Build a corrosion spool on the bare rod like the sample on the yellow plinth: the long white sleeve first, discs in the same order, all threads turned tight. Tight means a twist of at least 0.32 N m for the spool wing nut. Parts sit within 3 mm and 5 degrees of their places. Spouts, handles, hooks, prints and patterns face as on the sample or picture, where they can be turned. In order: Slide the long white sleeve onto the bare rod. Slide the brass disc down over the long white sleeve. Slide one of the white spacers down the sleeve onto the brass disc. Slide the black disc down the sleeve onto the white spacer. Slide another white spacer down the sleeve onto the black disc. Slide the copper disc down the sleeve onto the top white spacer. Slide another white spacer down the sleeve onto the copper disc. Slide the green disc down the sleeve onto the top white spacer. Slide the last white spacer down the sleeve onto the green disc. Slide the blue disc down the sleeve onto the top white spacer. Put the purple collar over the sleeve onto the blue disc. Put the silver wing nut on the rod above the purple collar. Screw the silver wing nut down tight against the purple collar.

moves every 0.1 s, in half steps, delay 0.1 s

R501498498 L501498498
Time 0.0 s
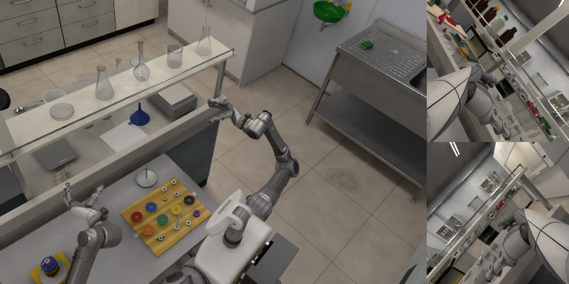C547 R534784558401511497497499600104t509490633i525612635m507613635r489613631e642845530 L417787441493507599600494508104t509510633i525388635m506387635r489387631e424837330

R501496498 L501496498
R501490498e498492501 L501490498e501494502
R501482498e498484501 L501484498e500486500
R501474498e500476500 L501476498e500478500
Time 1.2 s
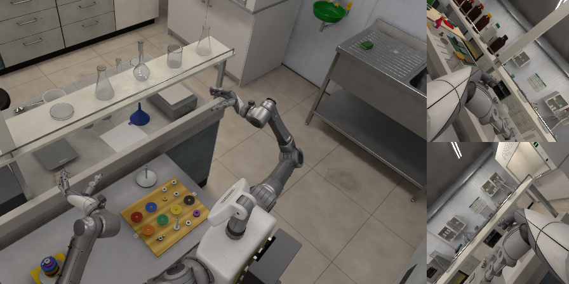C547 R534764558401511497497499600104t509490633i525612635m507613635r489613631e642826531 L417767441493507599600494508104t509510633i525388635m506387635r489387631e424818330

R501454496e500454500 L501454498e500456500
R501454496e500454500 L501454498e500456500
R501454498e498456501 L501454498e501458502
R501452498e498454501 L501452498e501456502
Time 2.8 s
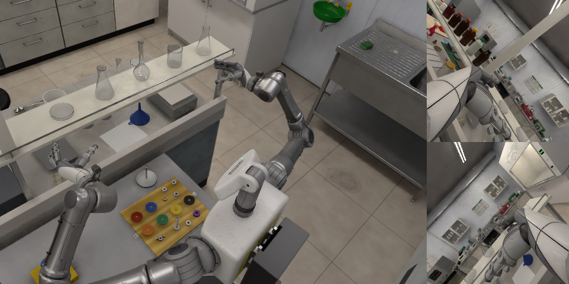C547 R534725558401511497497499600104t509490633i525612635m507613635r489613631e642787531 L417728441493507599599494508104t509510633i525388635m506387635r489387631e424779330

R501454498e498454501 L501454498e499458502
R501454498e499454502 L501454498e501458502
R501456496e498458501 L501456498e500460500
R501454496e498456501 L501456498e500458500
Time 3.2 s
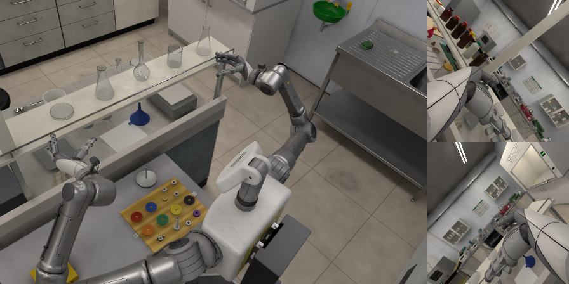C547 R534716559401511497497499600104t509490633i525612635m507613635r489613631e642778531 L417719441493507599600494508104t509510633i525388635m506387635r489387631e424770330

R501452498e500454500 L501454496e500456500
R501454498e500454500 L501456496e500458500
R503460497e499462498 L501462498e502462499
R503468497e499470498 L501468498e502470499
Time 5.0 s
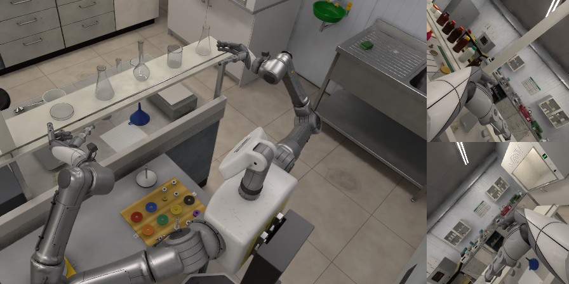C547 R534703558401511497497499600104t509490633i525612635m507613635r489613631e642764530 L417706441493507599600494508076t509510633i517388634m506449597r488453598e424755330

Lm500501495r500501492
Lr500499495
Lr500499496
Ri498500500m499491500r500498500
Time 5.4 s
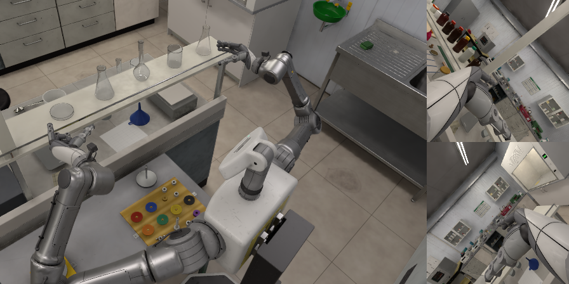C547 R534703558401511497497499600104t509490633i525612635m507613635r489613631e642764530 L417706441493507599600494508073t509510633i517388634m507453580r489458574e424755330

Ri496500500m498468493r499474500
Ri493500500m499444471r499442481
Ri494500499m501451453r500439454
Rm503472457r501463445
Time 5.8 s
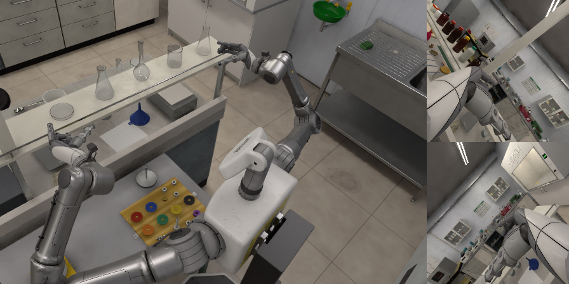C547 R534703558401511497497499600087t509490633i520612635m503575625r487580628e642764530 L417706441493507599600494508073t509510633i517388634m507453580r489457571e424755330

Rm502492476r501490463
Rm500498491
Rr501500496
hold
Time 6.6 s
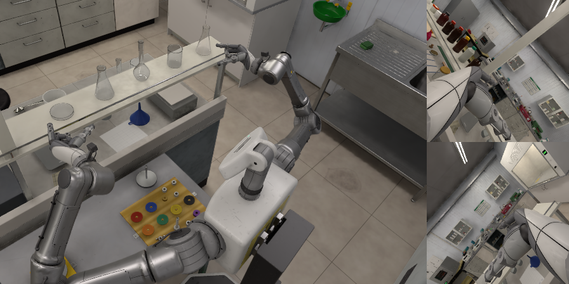C547 R533704558400508495495502600071t509490633i517608636m506547581r489543571e642764530 L417706441493507599600494508073t509510633i517388634m507453580r489457571e424755330

R465532473466484520500e497518497
R459540468455482524500e497520497
R456544465445478527500e500522494
R454552459434476530500e497526490
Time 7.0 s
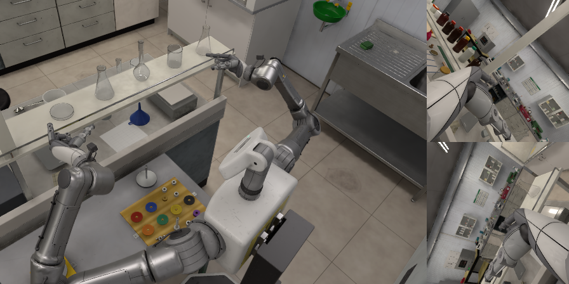C547 R526709553401493485483524596071t509490633i517608636m506547580r489543571e641767530 L417706441493507599600494508073t509510633i517388634m507453580r489457571e424755330

R455558455422474532500e497530489
R457564452410472533500e494534487
R458570452397472533500e496538487
R463574453386474532500e497538484
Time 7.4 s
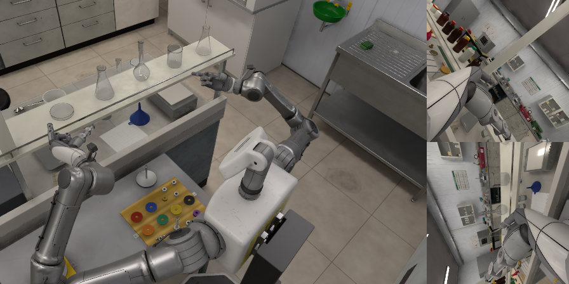C547 R516720544410460481458564564071t509490633i517608636m506547580r489543571e641774527 L417706441493507599600494508073t509510633i517388634m507453580r489457571e424755330

R467578453376476531500e497540482
R472584456367476529500e498542478
R475592457358478528500e496546474
R479600458353480525500e498546471
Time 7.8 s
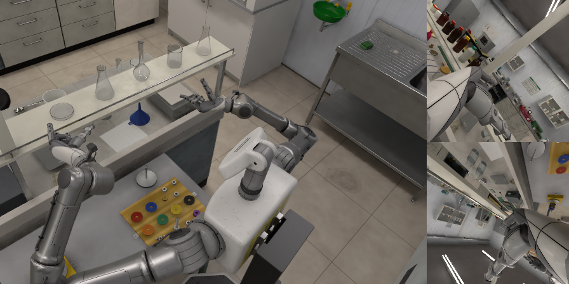C547 R509736536424437516435575487071t509490633i517608636m506547580r489543571e641782523 L417706441493507599599494508073t509510633i517388634m507453580r489457571e424755330

R483608457349482524500e497548470
R486614454346484521500e498550465
R491618450345488519500e497548463
R496618445344494517500e499544461
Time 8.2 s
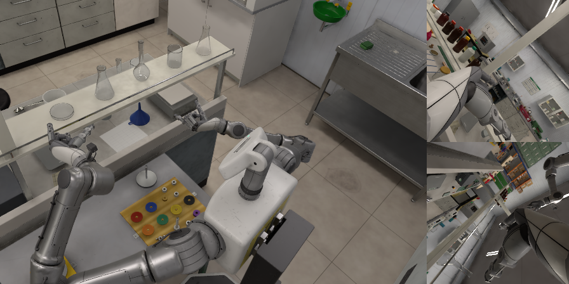C547 R505761530428471564432507427071t509490633i517608636m506547580r489543571e642791516 L417706441493507599599494508073t509510633i517388634m507453580r489457571e424755330

R501622439346500515500e501540460
R506620436352506515500e501536462
R510616430358510513500e504532463
R514612427366514511500e504528465
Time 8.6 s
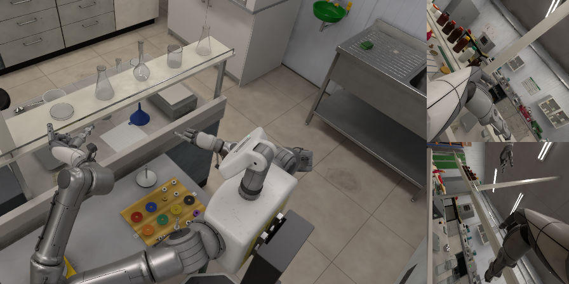C547 R505793515427544553438424478071t509490633i517608636m506547580r489543571e642801507 L417706441493507599600494508073t509510633i517388634m507453580r489457571e424755330

R519606425375520508500e503524468
R524598426387524505500e503520470
R528588425398526499500e502518472
R529580429408526498500e503516474
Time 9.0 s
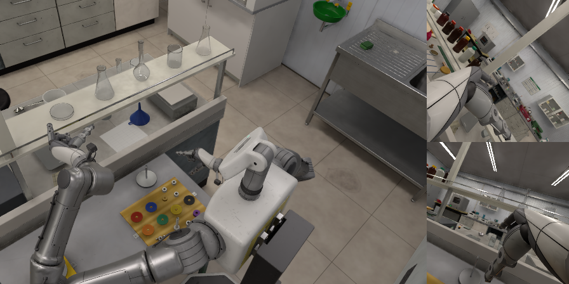C547 R509816498429569510446436555071t509490633i517608636m506547580r489543571e643806499 L417706441493507599599494508073t509510633i517388634m507453580r489457571e424755330

R528568433420526497500e501514477
R528558439434524495500e501512481
R526548448446522493500e500510485
R523538458457518494500e498508488
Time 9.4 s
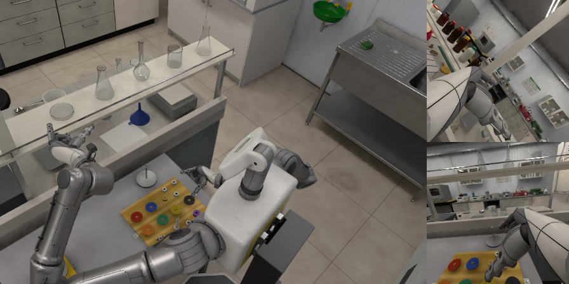C547 R514829484429569486457474587071t509490633i517608636m506547580r489543571e645810492 L417706441493507599600494508073t509510633i517388634m507453580r489457571e424755330

R519526467469514495500e498506492
R515516479480508496500e497504497
R507508489489504497500e498502501
hold
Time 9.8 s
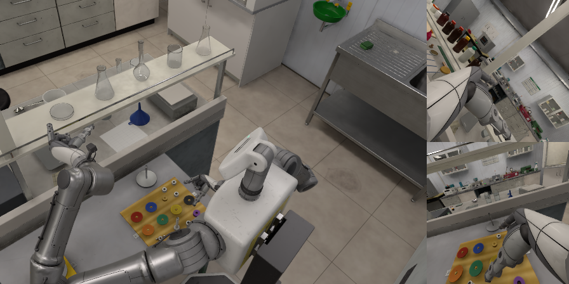C547 R518836477430567476467499594071t509490633i517608636m506547580r489543571e645811490 L417706441493507599599494508073t509510633i517388634m507453580r489457571e424755330

R502498499
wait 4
R504498499
hold
hold
hold
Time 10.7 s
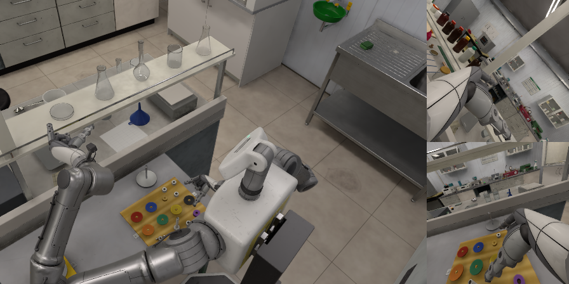C547 R518836476430567476467500595071t509490633i517608636m506547580r489543571e645811490 L417706441493507599599494508073t509510633i517388634m507453580r489457571e424755330

R507508488502498499500t501505501i499500500 L505518496t501495501i500503501
R512516471t501508501i499496500 L507542496498502501500t501492501i499506501
R515528454501494498500t502510501i500493500 L508568493494504502500t502490501i500509501
R514538442502492493500t502510500i500491499e501512475 L510584491492504502500t502490500i500510500
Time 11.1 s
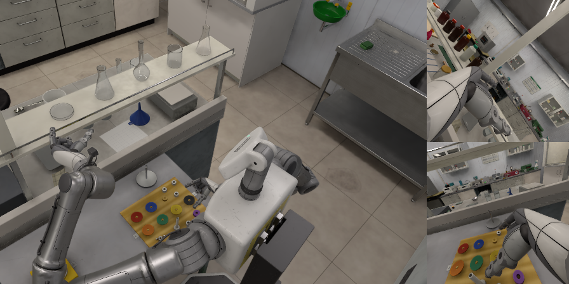C547 R520838472431568475466500594063t510497634i516604636m506547580r489543571e646811487 L417712440494508599600494507064t510503634i516393636m507453580r489457571e426758328

R501554439503488491500t502510500i500491500e482522482 L512598490492506502500t502491500i500510500
R483562444505486488500t502509500i500491500e467530487 L510606493490506503500t501495500i500505500
R471562459503486489500t501509500i500490500e455532490 L509610495488508502500t500490500i500511500m500500499r500500499
R466554470502490493500t502510500i500490500e455530495 L511608495486508502500t500501500i500500499m500500501r501500500
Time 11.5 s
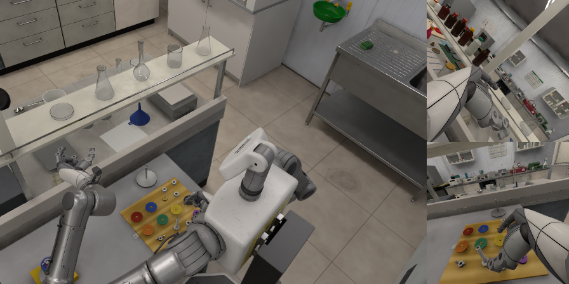C547 R519849461437572472459500591046t512508634i516594636m506547580r489543571e643816482 L419731439497513599600496504049t511494634i516404636m507453580r489457571e433770319

R471544479501494496500t502509500i500490500 L512608492484510503500t500499500i500501500m500500501r500500501
R480528487501496498500t501509500i500490500 L512606492483512505500r500500501
R490514495t501508500i500489500 L512606492481512506500
Rt501507500i500489500 L512604492478512504500
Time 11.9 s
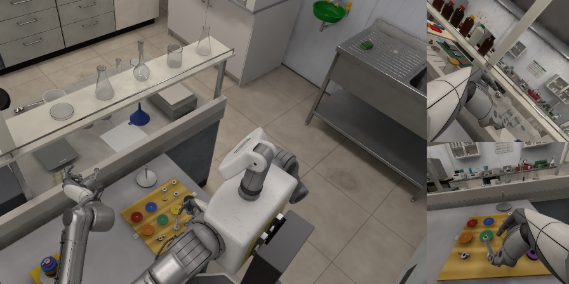C547 R513859456441575470455500589028t513519634i516581636m506547580r489543571e636821480 L421755437504524597600498497045t512491634i516407636m507453581r489457572e443777309

Rt501508500i500494500 L510604493476514505500
Rt500500499i500497499 L511606495476514505500
Rt501511497i502486496m500500498r500500499 L511606495476514505500
Rt500501500i500498500m501500500r500501500 L511604495476514505500
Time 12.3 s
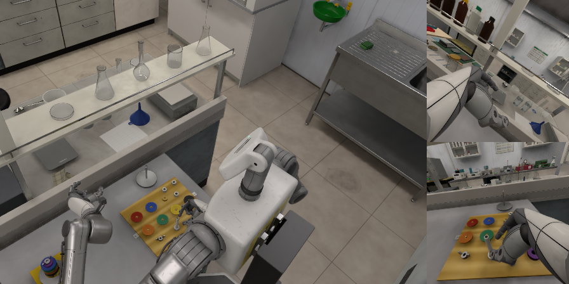C547 R512859456442575470454500589015t515527634i517570635m506547580r489543571e635822480 L423782435512541590599501486044t512491634i516407636m507453581r489457572e448777302

Rt500501501i499502501m500500501r500500501 L510604493478514504500
Rt500500501m500500501r500500501 L510606493478512504500
Rt501509498i501492497m500500499r500500499 L511606495480512504500
Rt502522493i504478492m500500496r500500497 L513606496480512504500
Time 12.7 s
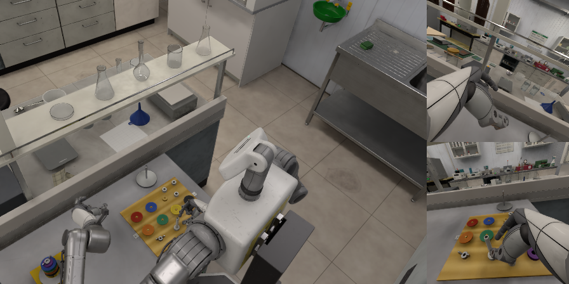C547 R512859456442575470454500589010t515531634i517568635m507547580r489543572e635822480 L425805434519555581597501476044t512491634i516407636m507453581r489457572e449777300

Rt500499501i500503501m499500500r500500501 L511606495483510505500
Ri498512504m500500502r500500501 L510606493485508505500
Rm500500502 L512606492487508504500
L513606494488506502500
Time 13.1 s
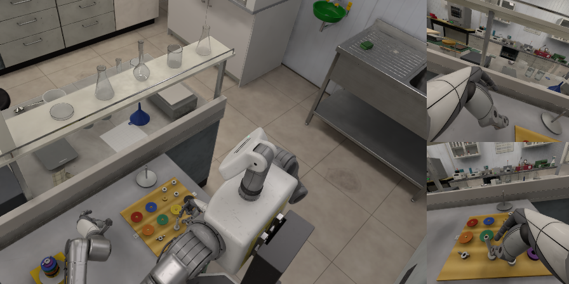C547 R512859456442575470454500589007t516534634i517567635m507547580r489543571e635822480 L427829432523565572595501469044t512491634i516407636m507453581r489457572e450782302

L513600494490504501500
L511590495492504502500e523546514
L509570495494504502500e522538510
L507548496496502501500e517530509
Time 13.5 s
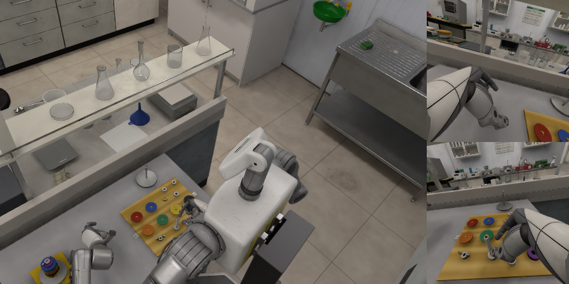C547 R512859456442575470454500589010t515532634i517569636m507547580r489544571e635822480 L429850431525569567594500465044t512491634i516407636m507453581r489457572e453790305

L504524499
hold
hold
hold
hold
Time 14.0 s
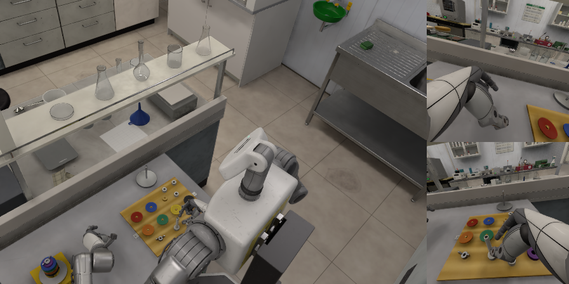C547 R512859456442575470454500589010t515532634i517569636m507547580r489544571e635821480 L430855431525570566593500464044t512491634i516407636m507453581r489457572e456794307

hold
L504496499
L504494499
hold
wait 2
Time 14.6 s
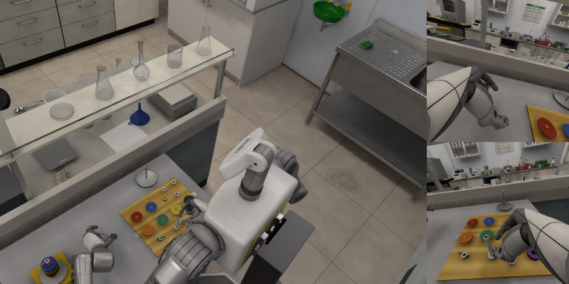C547 R512859456442575470454500589010t515532634i517569636m507547580r489544571e635821480 L430854430525570566593500464044t512491634i516407636m507453581r489457572e456794306

R494510495
R489518491
R487520491
R488518493
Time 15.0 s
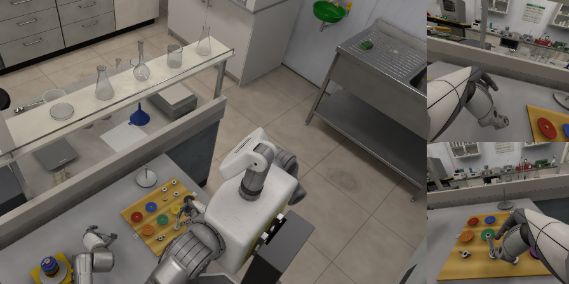C547 R511862455442575470454500589010t515532634i517569636m507547580r489544571e633823479 L430854431525570566593500464044t512491634i516407636m507453581r489457572e456794306

R489516493
R492514494
R495508497
hold
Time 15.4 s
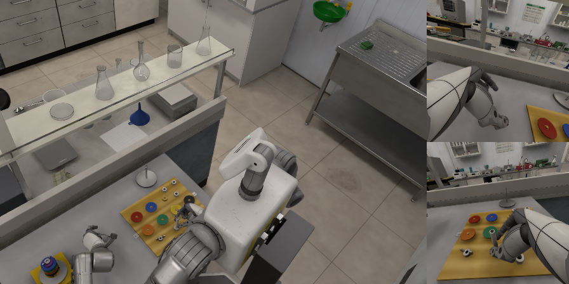C547 R508865454442575470454500589010t515532634i517569636m507547580r489544571e631825477 L430854430525570566593500464044t512491634i516407636m507453581r489457572e456794306

hold
Rt501503500i500497500
Rt501506500i500494500
Rt501506500i500494500
Rt501505500i501493500
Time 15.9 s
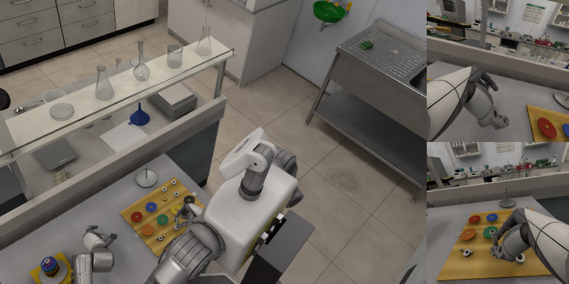C547 R508865454442575470454500589007t516534634i517567636m507547580r489544571e630825477 L430854430525570566593500464044t512491634i516407636m507453581r489457572e456794306

Rt501505500i501493500
Rt500503499i501496498
Rt501506498i501493497m500500497r500500497
Ri501494497
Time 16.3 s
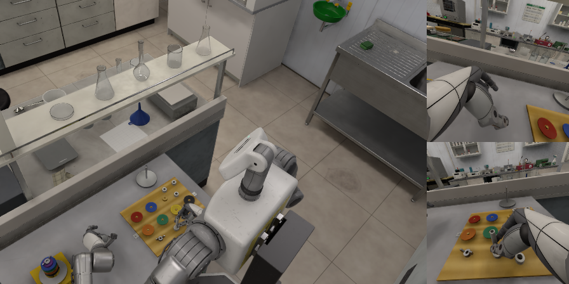C547 R508865454442575470454500589001t516537635i517562637m507547580r489544571e630825477 L430854430525570566593500464044t512491634i516407636m507453581r489457572e456794306

Rt501509498i501492498m500500496r500500497
Rt501508498m500500497r500500497
Rt501508498m500500497r500500497
R504496499t501508498m500500497r500501497e496500507
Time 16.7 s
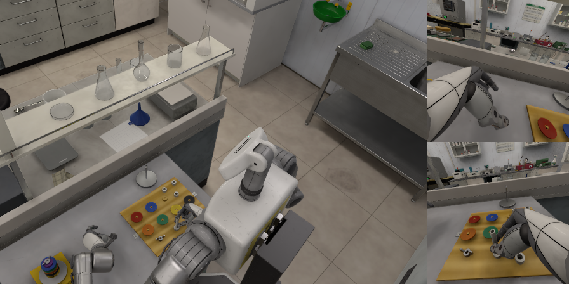C547 R508865454442575470454500589000t516538635i517561636m507547576r489544567e630825477 L430854430525570566593500464044t512491634i516407636m507453581r489457572e456794306

R504482499e497498511
R501464502
R497452509
R491448519
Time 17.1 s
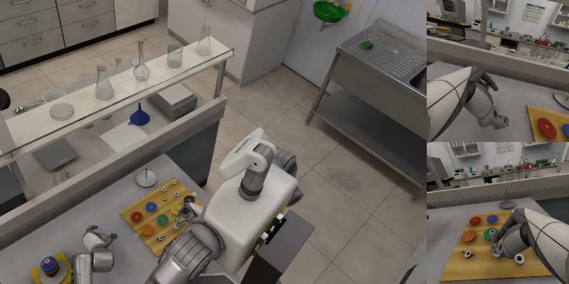C547 R508862454442575470454500589000t516538635i517561636m507548573r489545564e630824478 L430854430525570566593500464044t512491634i516407636m507453581r489457572e456794306

R480450539500502500500e476500532
R470456559500506500500e466500541
R462462576500510500500e459498544
R458468584500512500500e456498542
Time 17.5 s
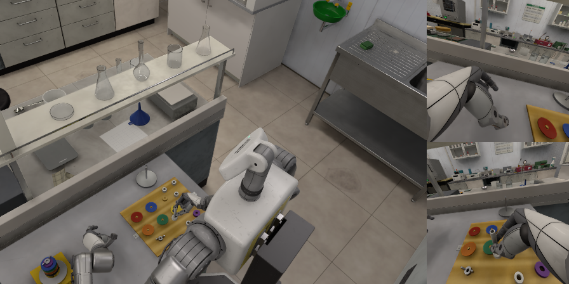C547 R503852462441575471456500590000t516538635i517561636m507548573r489545564e626824484 L430854430525570566593500464044t512491634i516407636m507453581r489457572e456794306

R457468586502514499500e453500539
R458468584502518499500e449502532
R458466584500520500500e445502527
R456468584501522502500e443502525
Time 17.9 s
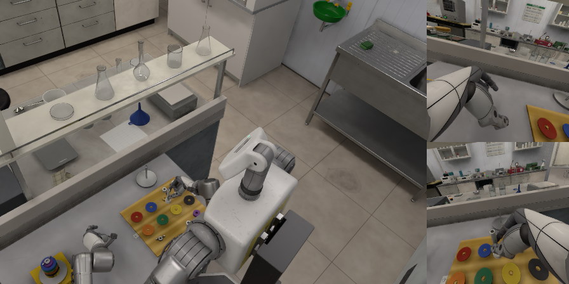C547 R494845480439576477465500594000t516538635i517561636m507548573r489545564e616824492 L430854431525570566593500464044t512491634i516407636m507453581r489457572e456794306

R456470584502522501500e440500524
R456470584502520499500e438498525
R455474587500518500500e442494528
R457478586500516500500e445490531
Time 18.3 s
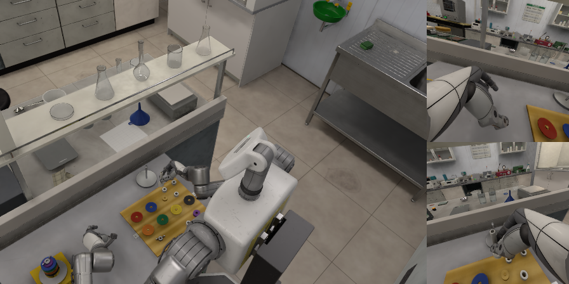C547 R483839498436576486480500598000t516538635i517561636m507548573r489545564e604824498 L430854430525570566593500464044t512491634i516407636m507453581r489457572e456794306

R460484581502514499500e451486531
R464490574502510499500e458486527
R473494556501506502500e471488521
R482498539501504502500
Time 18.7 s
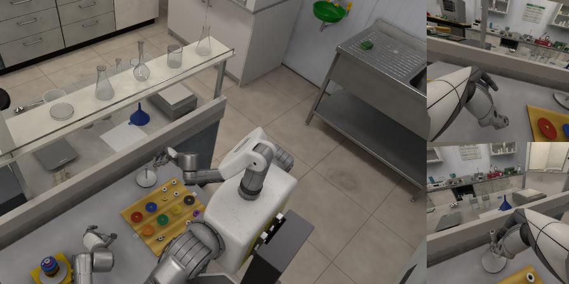C547 R474836516435576493489500599000t516538635i517561636m507548573r489545564e594821505 L430854431525570566593500464044t512491634i516407636m507453581r489457572e456794306

R494498521
hold
hold
hold
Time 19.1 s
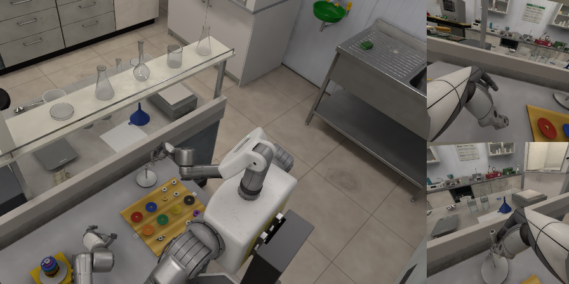C547 R471835521435575494491500600000t516538635i517561636m507548573r489545564e592820506 L430854431525570566593500464044t512491634i516407636m507453581r489457572e456794306

R485502498
R470504497
R467504495
R476506497
